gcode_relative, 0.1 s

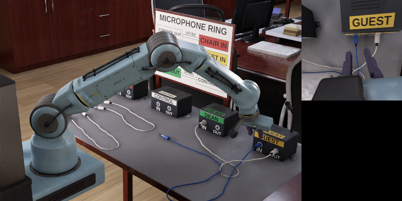R 636 -375 101, 44 7 -89, 15 -99 0, 27. Base. Camera -639 -1116 814, 66 64 -39, 70 -71 1

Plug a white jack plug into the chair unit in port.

G91 G1 X-1.8 Y26.8 Z-0.5 A-0.1 B-0.1 C4.6 S27.5
